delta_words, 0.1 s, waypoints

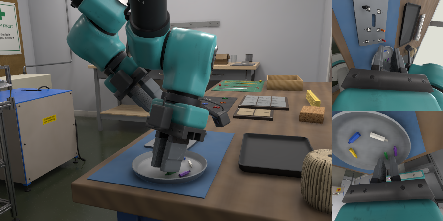R -4 195 462, -25 95 -21, 65 1 -76, 14. L -30 116 617, 68 73 -8, 66 -65 -37, 22. Camera 224, 0 22 98, 100 2 0

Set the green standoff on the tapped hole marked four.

R left 2 down 4 near 3 tipaway 0 L right 1
